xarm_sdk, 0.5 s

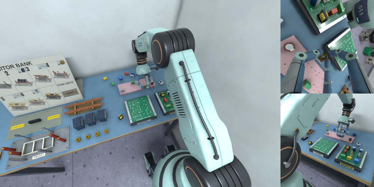R 456 32 880, -57 -1 -82, -46 83 30, 23, tips 0 -21 146, 14 8 144, -18 12 146. Base. Camera 41 191 1489, 52 -15 -84, -28 -96 0
arm.set_servo_cartesian([456.4, 31.9, 879.8, 159.7, -28.6, -140.9])
arm.set_gripper_position(140)
arm.move_thumb(0.0, -21.4, 146.2)
arm.move_index(13.9, 8.2, 144.2)
arm.move_middle(-18.2, 11.6, 146.1)
base.move(0.0, 0.0, 0.0)

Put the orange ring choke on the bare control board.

arm.set_servo_cartesian([461.6, 43.2, 846.9, 149.5, -41.4, -136.8])
arm.set_gripper_position(45)
arm.move_thumb(0.0, -16.8, 144.6)
arm.move_index(13.2, 8.0, 144.0)
arm.move_middle(-13.5, 6.2, 143.8)
